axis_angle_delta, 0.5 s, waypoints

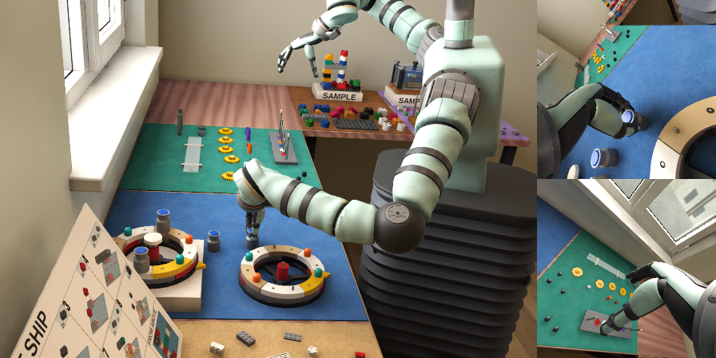R 447 -108 1056, 0 0 -100, 100 0 0, 81, tips 13 -10 103, 18 89 104, 3 90 105. L 425 327 789, 0 0 -100, -34 94 0, 18, tips 13 -22 104, 18 -52 105, 3 -53 106. Base. Camera 162 1348 1428, 21 -88 -43, -96 -26 8

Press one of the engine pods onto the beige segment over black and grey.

right position: 0.0 0.0 0.0; rotation: 0.99 0.12 -0.01 0.1
left position: -2.7 1.5 4.5; gripper: 0.2; thumb: 0.1 -1.2 -0.3; index: -0.1 0.6 -0.2; middle: 0.0 0.6 -0.2
base: 0.0 0.0 0.0
